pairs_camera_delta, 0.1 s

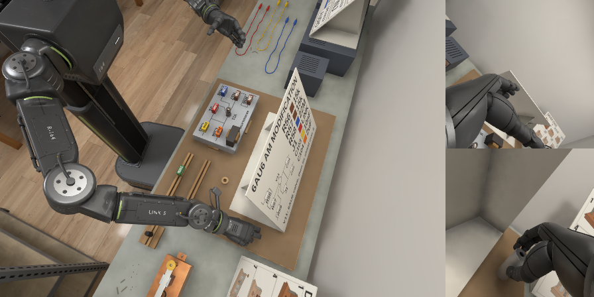R 83 251 721, 37 42 83, 86 20 -47, 27, tips 13 18 105, 20 59 105, 5 57 106, -8 34 55, -18 33 50. L 10 -335 697, -6 85 -52, -98 -14 -11, 81, tips 13 10 103, 18 -89 104, 3 -89 105, -11 -90 102, -24 -88 86. Base. Camera 820, -2 -41 -91

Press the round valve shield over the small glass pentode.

R: position x=+0 y=+1 z=+0 rotation rx=+0.0 ry=+0.0 rz=+0.1 grip=-8 thumb thumb_x=+0 thumb_y=+4 thumb_z=+0 index index_x=+0 index_y=-5 index_z=+0 middle middle_x=+0 middle_y=-6 middle_z=+0 ring ring_x=+0 ring_y=+0 ring_z=+0 little little_x=+0 little_y=+0 little_z=+0 | L: position x=+0 y=+0 z=+0 | base forward=+0 left=+0 turn_left=+0.0
